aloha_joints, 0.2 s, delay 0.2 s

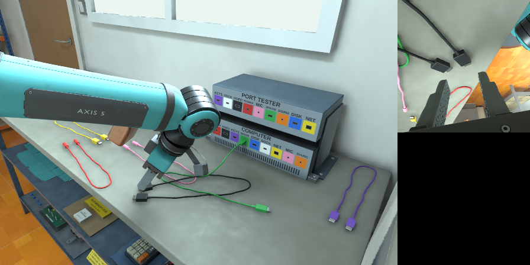R joints 24 -14 121 21 97 -140, 415 -68 70, -22 48 -85, -91 -41 0, 40. Base. Camera 99 -491 465, 68 57 -46, 65 -76 1
[0.412, -0.244, 2.112, 0.369, 1.699, -2.438, 0.36, 0.000, 0.000, 0.000]

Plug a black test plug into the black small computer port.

[0.435, -0.215, 2.127, 0.422, 1.747, -2.472, 0.36, 0.000, 0.000, 0.000]
